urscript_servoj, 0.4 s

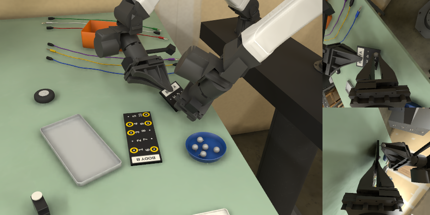R joints 12 53 74 50 30 -6, 449 -68 34, -16 86 -49, -25 45 86, 5. L joints 30 33 106 12 63 78, 401 -29 27, 14 -60 -79, -62 57 -54, 12. Camera 776 644 563, -32 -73 -60, -93 38 3
servoj([0.2100, 0.9313, 1.2841, 0.8741, 0.5162, -0.1041]) # right
rq_move(237) # right
servoj([0.5207, 0.5817, 1.8508, 0.2179, 1.1025, 1.3613]) # left
rq_move(213) # left

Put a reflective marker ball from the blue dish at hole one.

servoj([0.2102, 0.9313, 1.2841, 0.8742, 0.5163, -0.1031]) # right
rq_move(255) # right
servoj([0.5233, 0.5899, 1.8496, 0.2072, 1.1055, 1.3648]) # left
rq_move(224) # left
